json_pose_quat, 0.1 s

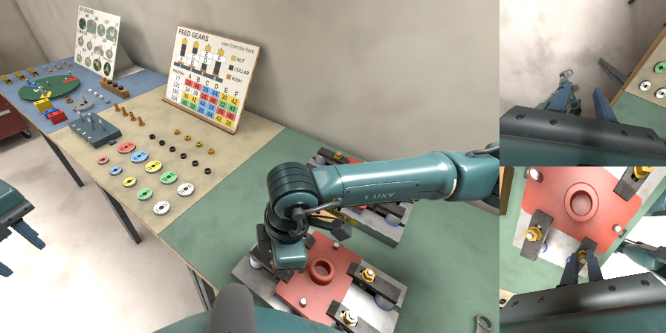R 324 -74 949, -1 -1 -100, -100 -3 1, 16. L 319 355 1033, 0 0 -100, 86 -52 0, 41. Base. Camera 112 -5 1407, 72 -4 -69, -5 -100 0
{"right": {"position": [0.324, -0.074, 0.949], "rotation": [0.004, 0.718, -0.696, 0.000], "gripper": 0.016}, "left": {"position": [0.319, 0.355, 1.033], "rotation": [0.002, 0.870, 0.492, 0.001], "gripper": 0.041}, "base": [0.000, 0.000, 0.000]}

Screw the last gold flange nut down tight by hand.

{"right": {"position": [0.325, -0.070, 0.955], "rotation": [-0.002, 0.524, -0.851, 0.000], "gripper": 0.007}, "left": {"position": [0.319, 0.356, 1.032]}}
